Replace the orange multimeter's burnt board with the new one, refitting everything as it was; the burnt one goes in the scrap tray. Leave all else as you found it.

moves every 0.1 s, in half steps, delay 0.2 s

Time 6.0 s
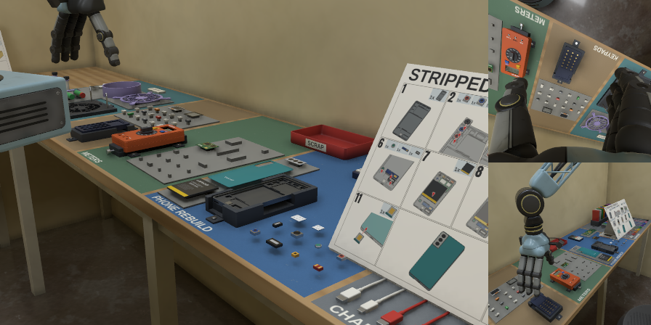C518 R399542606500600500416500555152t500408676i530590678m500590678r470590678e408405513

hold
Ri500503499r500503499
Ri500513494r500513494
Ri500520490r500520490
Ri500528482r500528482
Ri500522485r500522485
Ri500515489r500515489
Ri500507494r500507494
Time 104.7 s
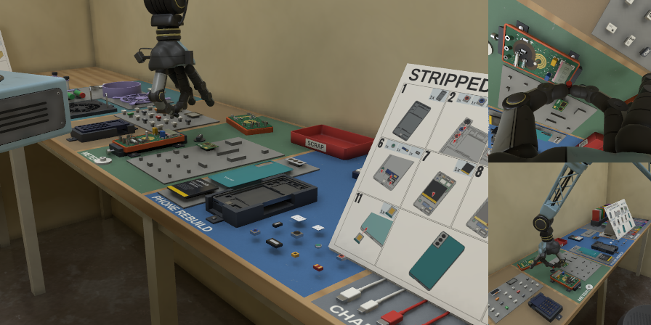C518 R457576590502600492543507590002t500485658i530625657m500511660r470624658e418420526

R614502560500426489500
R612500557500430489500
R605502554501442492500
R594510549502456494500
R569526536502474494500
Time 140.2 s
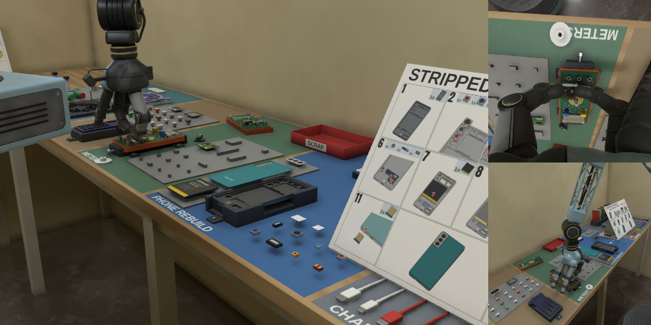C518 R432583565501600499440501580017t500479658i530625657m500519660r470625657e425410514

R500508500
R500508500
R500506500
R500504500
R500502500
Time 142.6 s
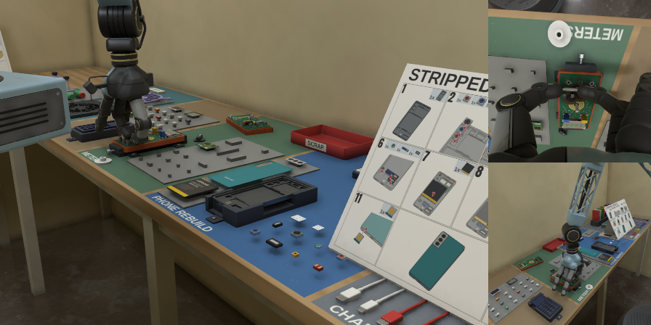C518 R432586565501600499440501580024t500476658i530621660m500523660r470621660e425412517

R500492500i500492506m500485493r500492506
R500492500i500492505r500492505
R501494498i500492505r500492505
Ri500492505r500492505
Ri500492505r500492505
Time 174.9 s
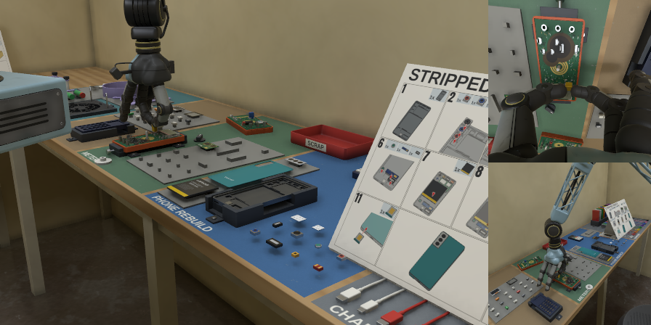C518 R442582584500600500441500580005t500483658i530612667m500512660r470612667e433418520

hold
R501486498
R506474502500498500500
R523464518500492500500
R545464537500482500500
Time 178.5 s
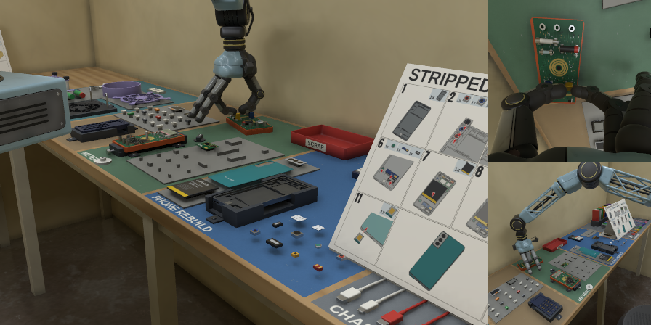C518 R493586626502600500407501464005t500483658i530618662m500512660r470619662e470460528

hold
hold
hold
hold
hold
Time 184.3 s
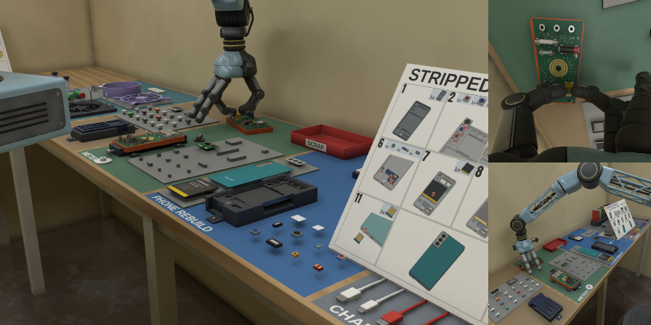C518 R493586626502600500407501464005t500483658i530618662m500512660r470619662e470460528

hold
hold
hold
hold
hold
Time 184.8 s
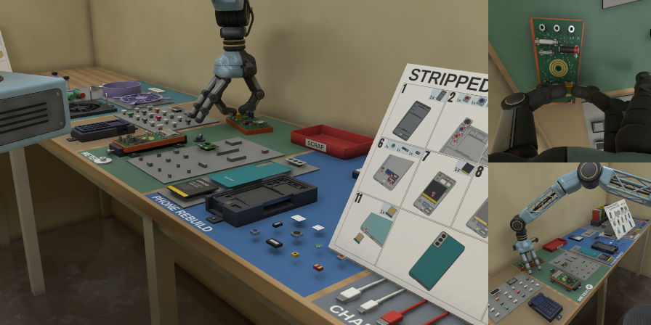C518 R493586626502600500407501464005t500483658i530618662m500512660r470619662e470460528

Rt500505496i500505496m500491495r500504497
Rt500502499i500502499m500497499r500501499
Rt500499500i500499501m500501500r500499501
hold
Rt500499500m500502500r500499501
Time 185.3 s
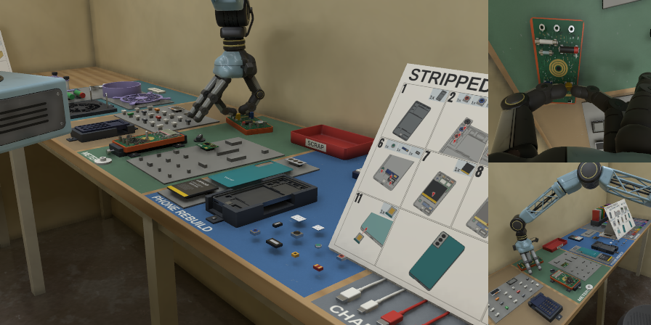C518 R493586626502600500407501464005t500483658i530622660m500512660r470621660e470460528

Rt500498500i500501499m500502500
Rt500497500i500503497m500505500r500502498
Rt500498500i500508493m500504500r500503497
Ri500509492r500504496
Rr500504497
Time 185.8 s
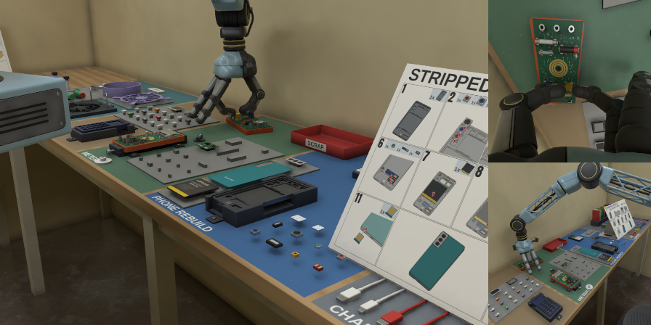C518 R493586626502600500407501464011t500481658i530616665m500515660r470620661e470460528

Ri500505496
Ri500505496
R501496498i500505496
R501484498i500502498
R499466497
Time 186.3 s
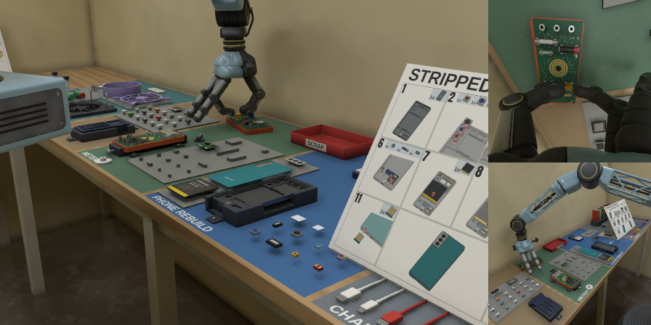C518 R493586626502600500407501464014t500480658i530623659m500517660r470624657e470460528

R491438492
R478418480
R460436461
R449470452
R458500460
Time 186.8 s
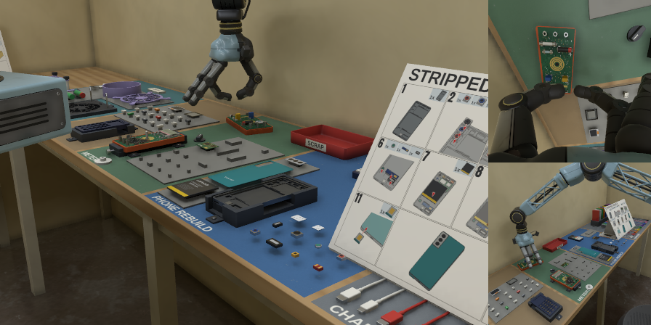C518 R490573623502600500407502464014t500480658i530624657m500517660r470624657e469451524

R476508474
R490508487
hold
hold
R500500500
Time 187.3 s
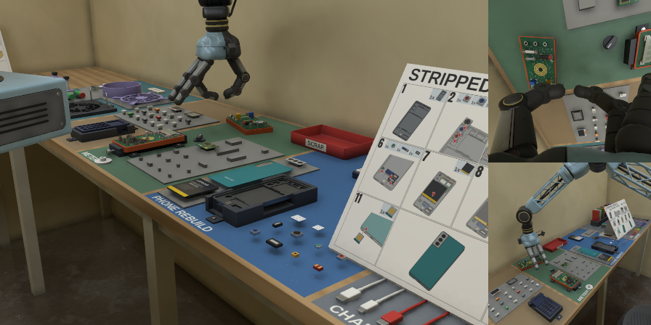C518 R483572615502600500407502464014t500480658i530625657m500517660r470624657e466441519

hold
Rt500492508m500508507
Rt500470519m500531518
Rt500446520m500550519
Rt500439511m500558511
Rt500454502
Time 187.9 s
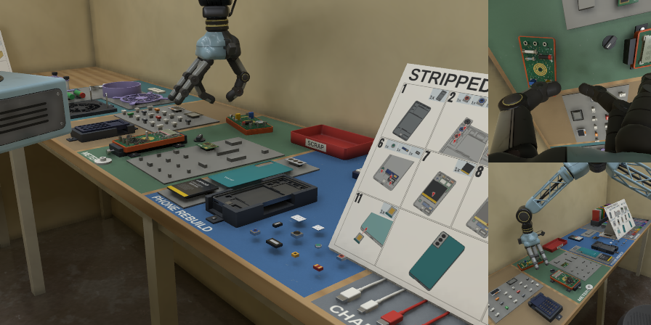C518 R483572615502600500407501464046t500465671i530625657m500535674r470624657e466441519

Rt500474497m500526497
Rt500487496
hold
Rt500499499m500500499
R493500495500504500500t500503499m500495499
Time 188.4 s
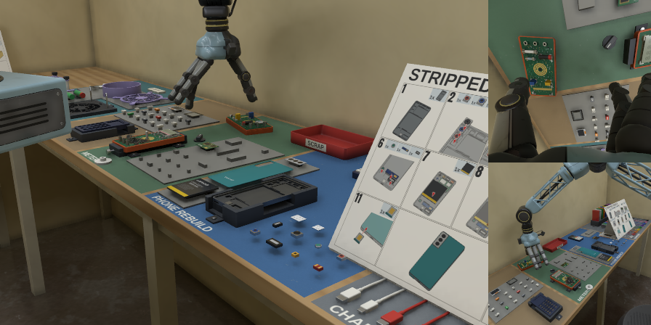C518 R483572615502600500407501464152t500410677i530625657m500589679r470624657e466441519

R488500488500508500500t500507500m500492500
R485500485500514500500t500509500m500491500
R484500482500520500500t500511500m500490500
R481500483500530500500t500509499m500489499
R480500481500538500500t500507499m500489499
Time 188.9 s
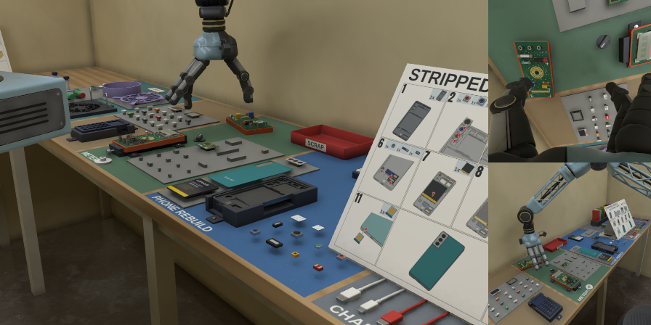C518 R480572613502600500404501471140t500417677i530625657m500580679r470624657e465439519

R482498481500544500500t500506500m500490500
R484500482500546500500t500506500m500490500
R483500484500546500500t500507500m500489500
R483500484500546500500t500508500m500488500
R485500485500548500500t500509499m500489500
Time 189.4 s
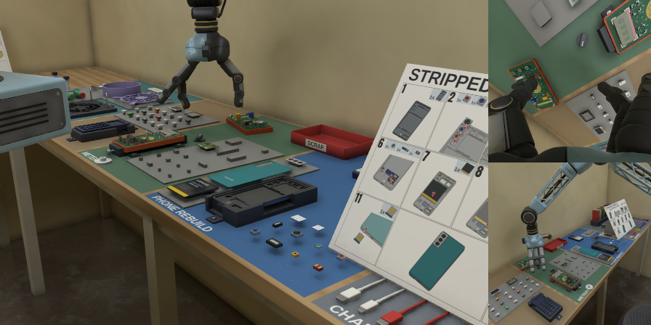C518 R476573608502600499400502507113t500428676i530625657m500563678r470624657e460433519

R487498486499548502500t500509499m500489500
R487498486500546500500t500509500m500488500
R485500485500546500500t500509500m500488500
R483500484500548500500t500509500m500488500
R485498485502548501500t500510500m500488500
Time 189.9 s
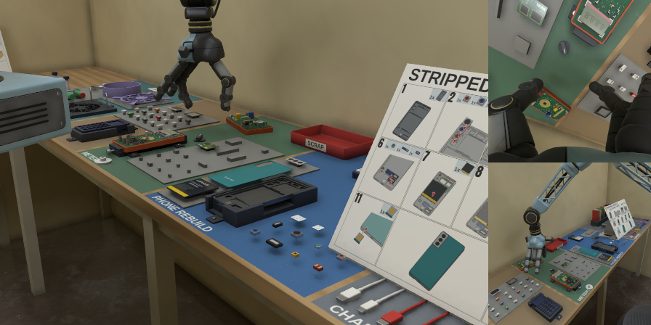C518 R472573604501600499413501549084t500439676i530625657m500546678r470624657e453429519

R485500485502546501500t500509500m500488500
R487500486500546500500t500510500m500488500
R484500487500548500500t500511500m500488500
R484498487500548500500t500512500m500488500
R485500485500548500500t500512500m500490500
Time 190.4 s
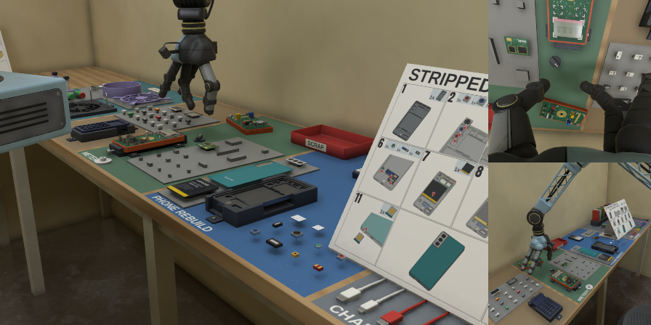C518 R468573601500600499441501581053t500452676i530625657m500529678r470624657e447425520

R485500485500546500500t500512500m500495500
R487500486500546500500t500512500m500497500
R486498483500548500500t500512500
R485500485500548500500t500512500
R485500485500548500500t500503499m500494498
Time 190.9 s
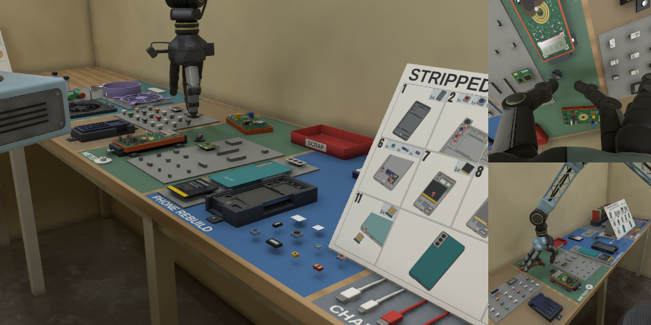C518 R464573597500600500481500598026t500469676i530625657m500518678r470624657e439421520

R485500485500546500500t500513495i500495504m500477490r500497503
R487500486500546500500t500502500i500500499m500500501r500500499
R485500485500548500500t500503501i500501499m500506502r500501499
R485500485500548500500t500500502
R482500486500546500500
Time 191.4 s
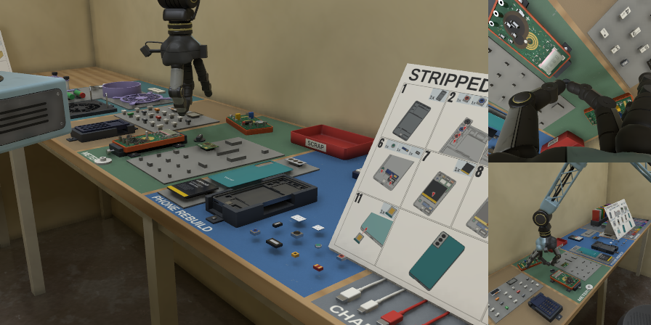C518 R460573593500600500524500597004t500480674i530622659m500508675r470623659e432418521

R485502485500546500500m500502501
R485502485500546500500t500501500
R484504482500544500500
R484506482500538500500
R483508484500532500500
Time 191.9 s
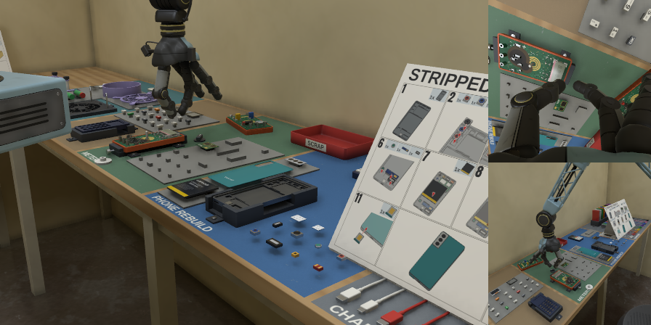C518 R456573589500600500563500578013t500480676i530625657m500517678r470625657e425416521

R483512484500526500500
R485514485500520500500
R490518489498512499500
R496518494
R498512499500500500500
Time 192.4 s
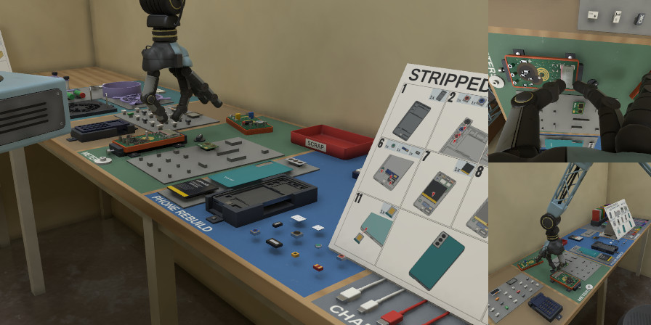C518 R452577585500600500581500559013t500481676i530625657m500517678r470625657e419416522

hold
hold
hold
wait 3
R500506500
R499514502
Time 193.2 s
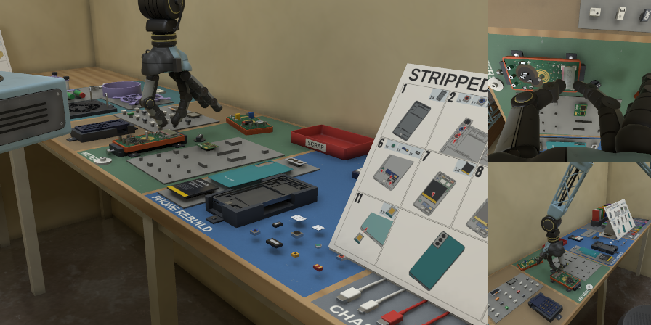C518 R452578584500600500581500559013t500481675i530625657m500517678r470625657e419417523

R499516502
R500514500
R500510500
R500508500
R500506500
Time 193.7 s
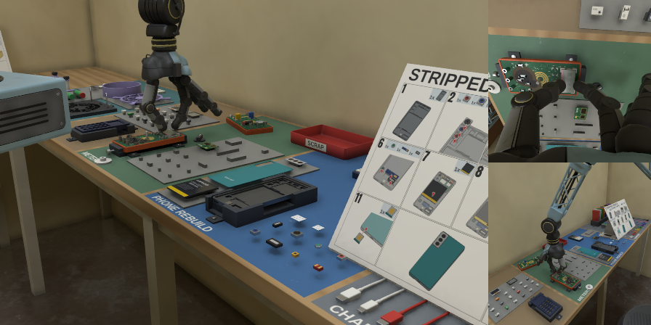C518 R452581585500600500581500559013t500481675i530625657m500517678r470625657e420418525

hold
hold
hold
Rt500500501
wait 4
Rt500504500m500496500
Rt500505500m500494500
Rt500505500
Rt500505500m500494500
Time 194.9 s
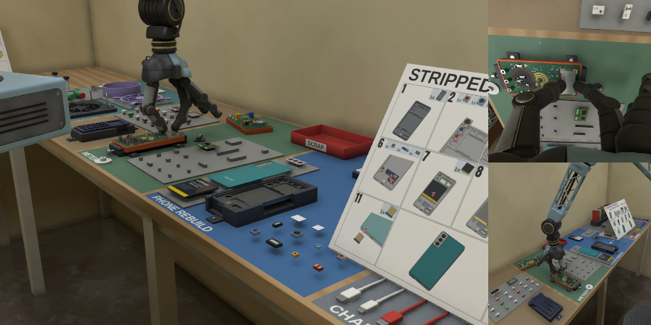C518 R451582585500600500581500559011t500482676i530625657m500516678r470625657e420419525

R500504500t500501500m500493499
Rt500505498i500499501m500492497r500499501
Rt500514494i500494505m500479490r500495505
Rt500522489i500493506m500468481r500493506
R500500500t500525487i500492506m500464478r500492506
R500492500i500492506r500490507
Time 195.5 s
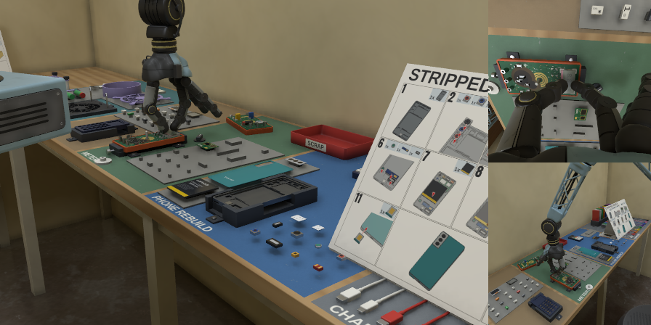C518 R452582585500600500581500559004t500485677i530623658m500512679r470624658e420419525

R500488500i500492506r500493505
Ri500492505
Ri500492505r500501500
Ri500492505
Ri500492505
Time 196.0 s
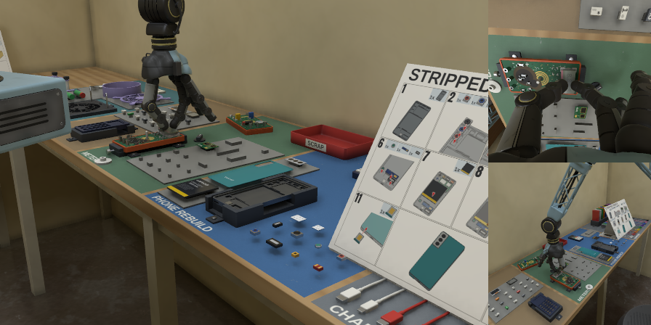C518 R452580585500600500581500559004t500485677i530611667m500512679r470606671e419418524

Ri500513491r500506496
Ri500513491r500509493
Ri500513491r500509494
Ri500511491
Rr500505496
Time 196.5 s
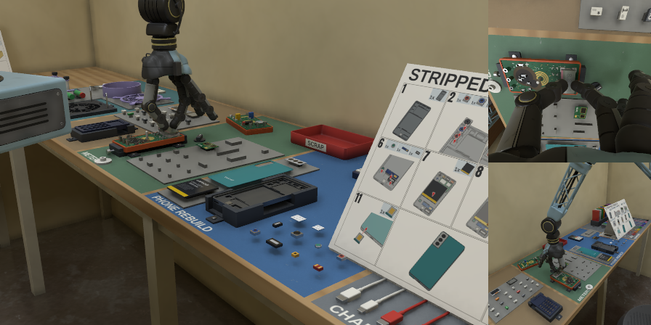C518 R452580585500600500581500559004t500485677i530613666m500512679r470613667e419418524

Ri500507495r500507494
Ri500504497r500508493
hold
hold
hold
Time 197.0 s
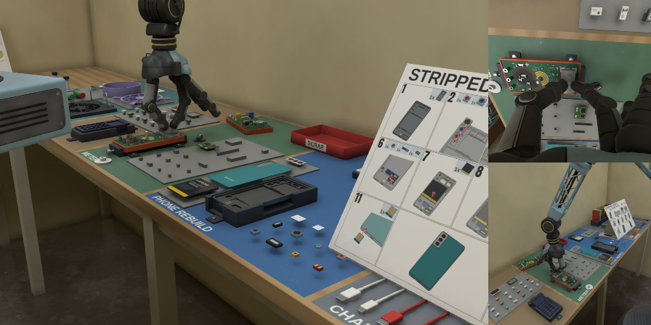C518 R452580585500600500581500559004t500485677i530625656m500512679r470621660e419418524

R500486500
R506470502500498500500e490486489
R530460522500486500500
R557464544500470500500
R582480562500446500500
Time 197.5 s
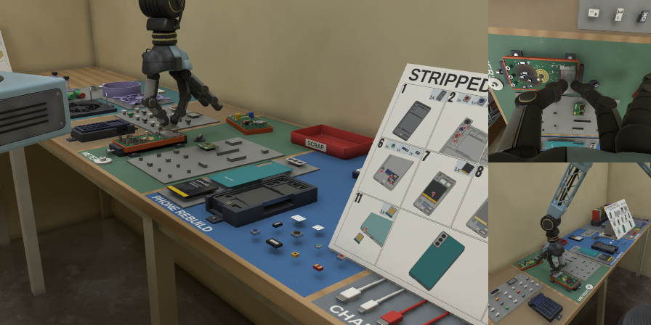C518 R452576585500600500580500560004t500485677i530626656m500512679r470625657e419417523

R591492568500426500500
R592500570500418500500
R592500570500418500500
R592500570500416500500
R592500570500418500500
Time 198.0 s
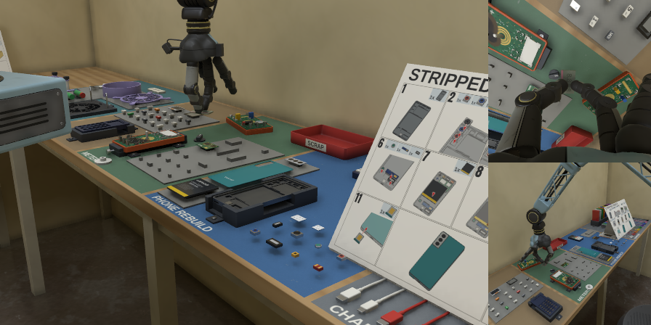C518 R473573602500600500534500594004t500485677i530626656m500512679r470625657e434424525

R589504567502426501500
R580508561503436499500
R565518550503458499500
R547528538503478499500
R524530519
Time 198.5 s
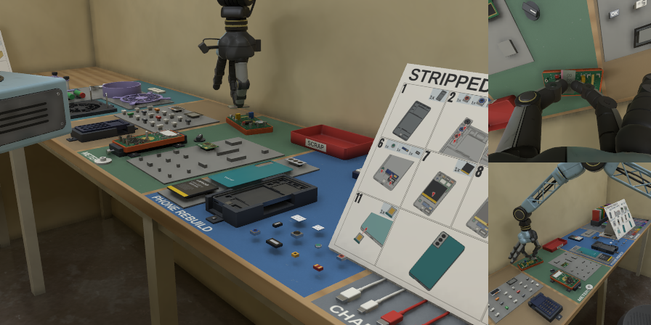C518 R496573619500600499469500595004t500485677i530626656m500512679r470625657e454442529

R508524506501498498500
R500512500
hold
hold
hold
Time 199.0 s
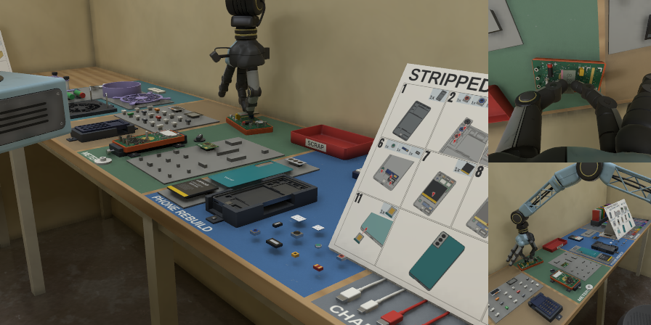C518 R501579623500600500463500593004t500485677i530626656m500512679r470625657e458452532

hold
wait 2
R498510499
R498520499
R500524500
R500518500
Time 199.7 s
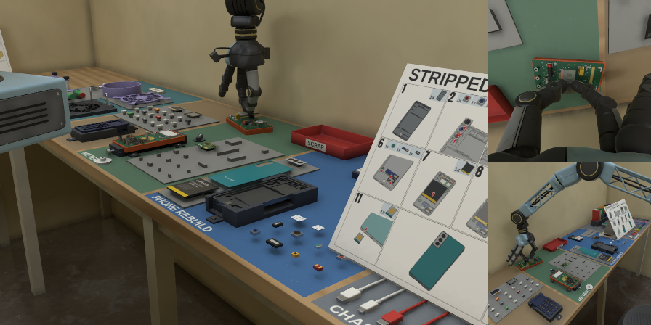C518 R500580623500600500464500593004t500485677i530626656m500512679r470625657e458452532

R500512500
R500508500
R500504500
R500504500
hold
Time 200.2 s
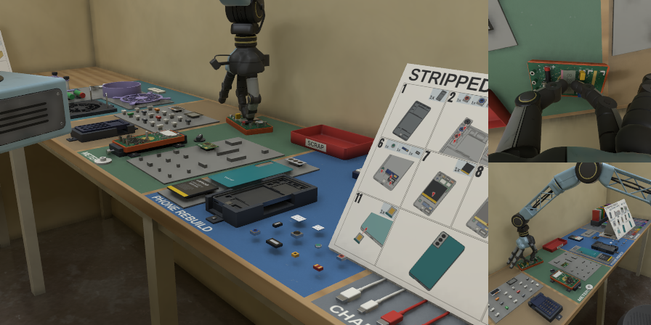C518 R500584623500600500464500593004t500485677i530626656m500512679r470625657e458455533

hold
hold
hold
hold
hold
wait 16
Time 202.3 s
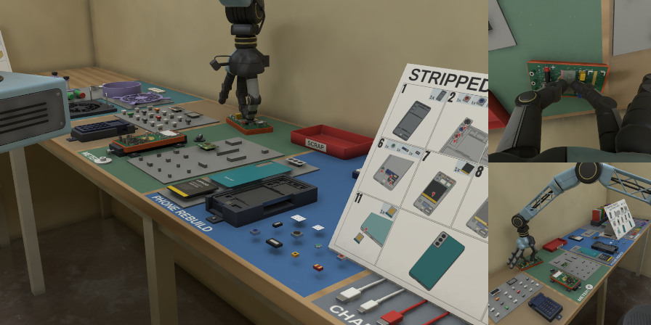C518 R500584623500600500464500593004t500485677i530626656m500512679r470625657e459455533

hold
hold
hold
hold
hold
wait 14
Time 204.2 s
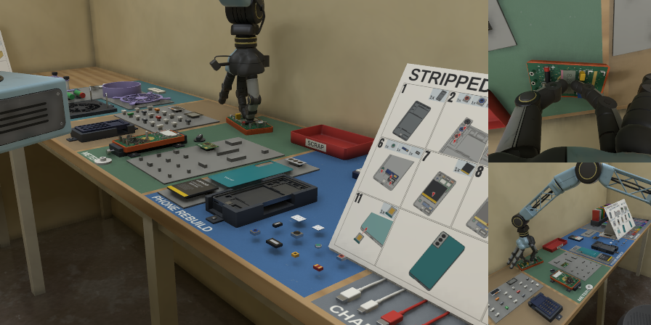C518 R500584623500600500464500593004t500485677i530626656m500512679r470625657e459455533

Rt500522489m500469482r500501499
R500500500t500509496m500486494
Rt500499500m500501500r500499500
Rr500499501
Rt500499500m500502500
R500498500t500498500m500502500
Rt500496500m500503500
Rt500495500m500505500
Rt500497500m500504500
Rt500499499i500499501m500502499
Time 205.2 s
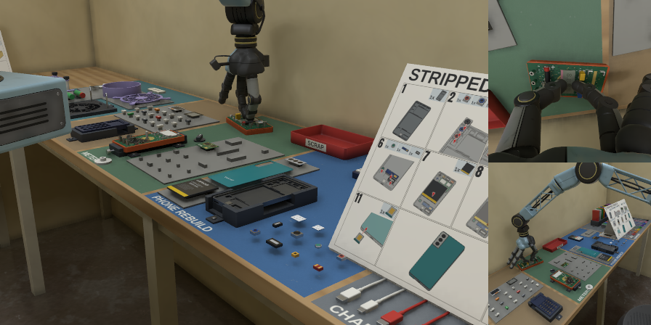C518 R500584623500600500464500593008t500483677i530626656m500514679r470625657e458455533

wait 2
Rt500501500
R500490500
R501474498
R494454493500502500500
R484442487499506502500m500499500
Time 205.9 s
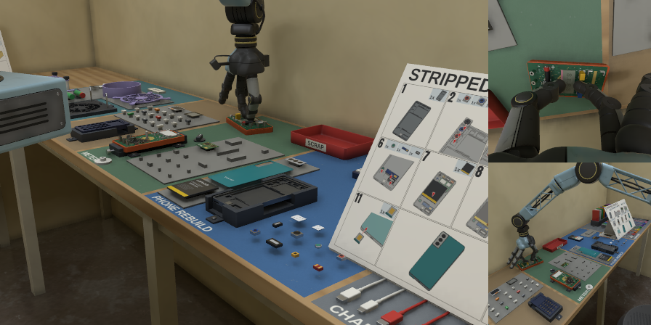C518 R500584623500600500464500593013t500481676i530625657m500517678r470625657e458455533

R459452469499522502500
R433472449500544500500
R413490434500562500500
R410496431500574500500
R414500432500580500500
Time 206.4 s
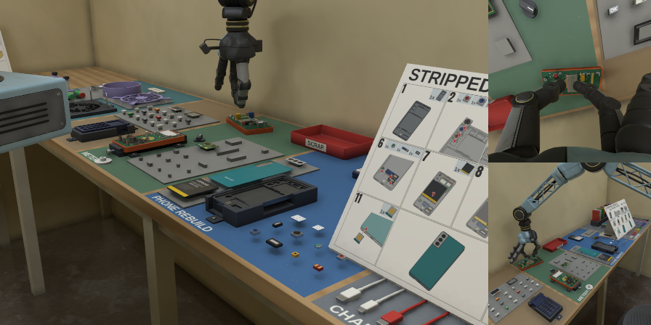C518 R493573617500600500479500598012t500481676i530625657m500517678r470625657e452441529

R414500432499580502500
R412498431499580502500
R414498432497580501500
R419500436498570499500e419460491
R424504443498556499500e430466491
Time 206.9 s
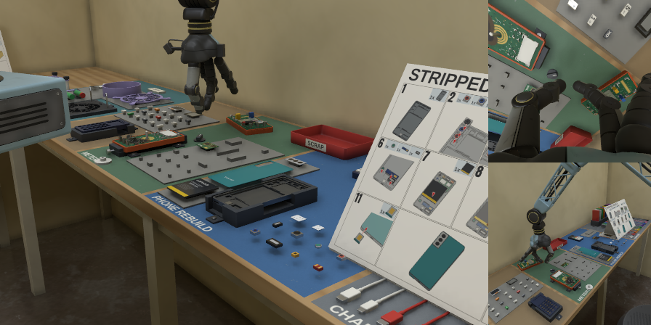C518 R470573599500600501547499588012t500481676i530625657m500516678r470625657e433423524

R439516454499536502500e453482497
R458530467499518502500e476500505
R479542482e496514514
R492542494
R500532500
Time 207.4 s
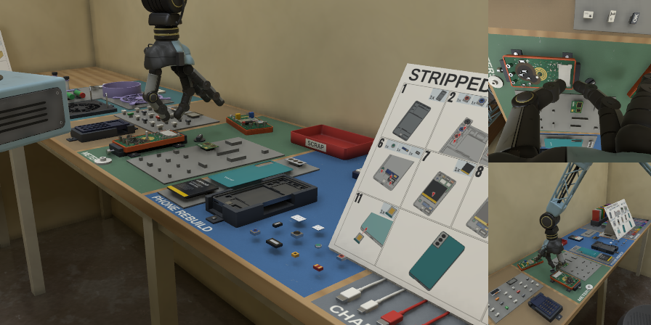C518 R453576585500600501581500559012t500481676i530625657m500516678r470624657e418416523

R500522500
R500510500
hold
hold
Rt500499500
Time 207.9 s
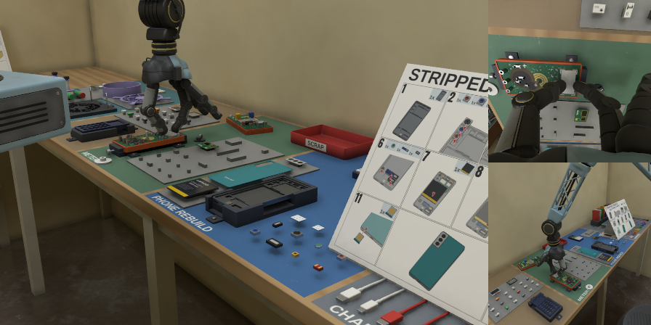C518 R452583585500600500581500559012t500482676i530625657m500516678r470624657e420420526

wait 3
Rt500502500m500498500
Rt500504500m500496500
Rm500496500
Rt500504500m500495500
Rt500504500m500495500
Rt500499500m500495500
Rt500506498i500499501m500490496r500498501
Rt500515493i500495504m500478488r500493506
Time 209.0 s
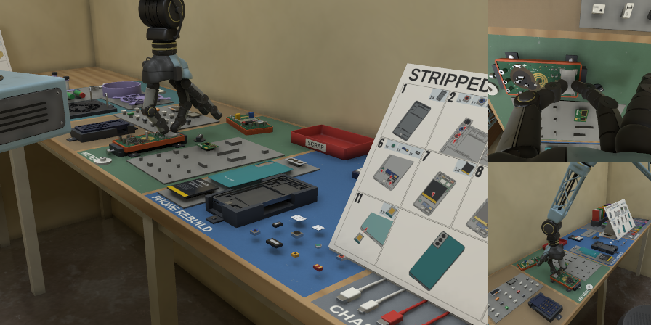C518 R452583585500600500581500559005t500485676i530625657m500513679r470624657e420419526

Rt500523489i500491507m500467480r500493506
Rt500523488i500492507m500466479r500492506
R500502500i500492506m500466480r500492506
R500496500i500492506r500492506
R500490500i500492506r500492505
R500486500i500492505r500492505
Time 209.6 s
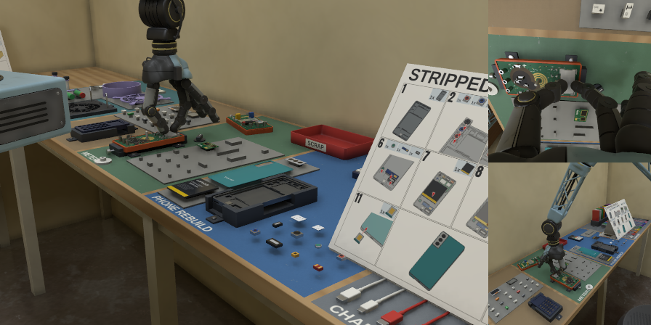C518 R452583585500600500581500559005t500484676i530616664m500512678r470615665e420419526

R500488500i500493504r500492505
R500494500i500497502r500492505
Ri500496502r500492504
hold
hold
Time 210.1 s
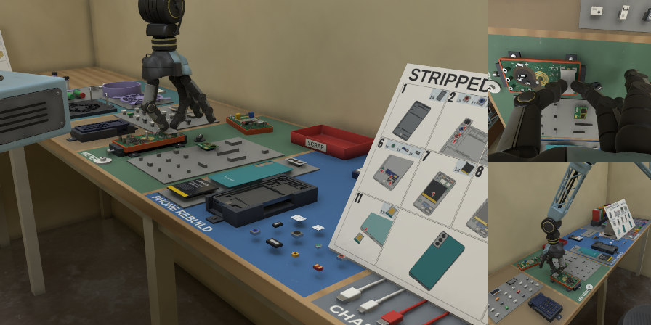C518 R452581585500600500581500559005t500484676i530605672m500512678r470603673e419418525

R500486500i500497501r500496501
R503474503i500496502r500497501
R519462521500492500500
R538464543500480500500i500496502
R560474567500460500500
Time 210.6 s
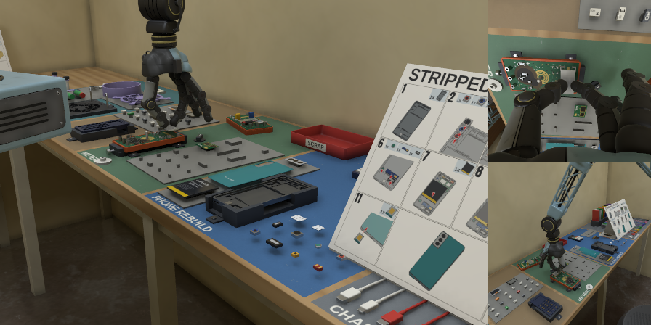C518 R452578585500600500581500559005t500484676i530600674m500512678r470595676e419417523

R572490581500440500500
R576500585500428500500
R576502585500424500500
R576500585500424500500
R576500585500426500500
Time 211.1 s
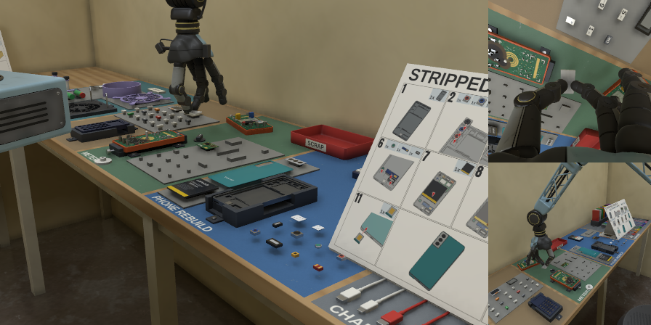C518 R466573602500600500550500586005t500484676i530596676m500512678r470594676e430424526

R575502585502426501500
R572500581502430501500
R568504575503442499500
R558510568503456499500
R541522551503474499500
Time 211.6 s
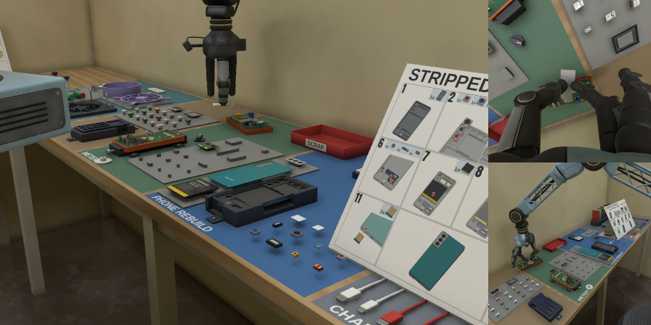C518 R486573624499600499486501599005t500484676i530596676m500512678r470594676e448444533

R528532532503488499500
R513530514
R504520506
R500510500
hold
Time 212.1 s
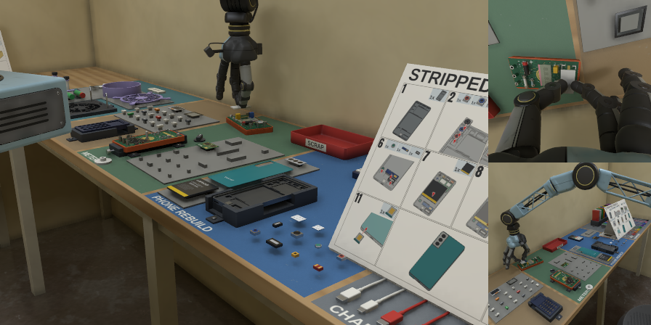C518 R496578635499600500464500593005t500484676i530596676m500512678r470594676e455462538

R500500500
hold
hold
hold
hold
R500508500
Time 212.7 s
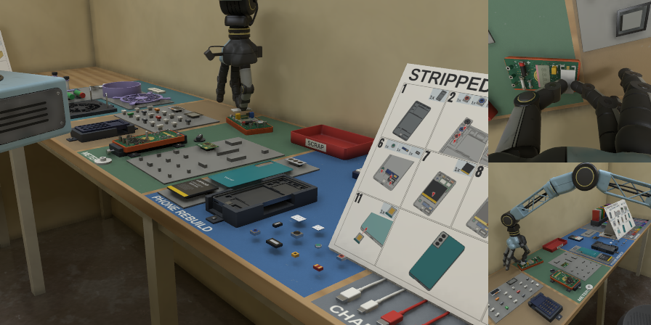C518 R496580636500600500464500593005t500484676i530596676m500512678r470594676e455462539

R500516500
R498518499
R498512499
R500510500
R501508498
R501508498
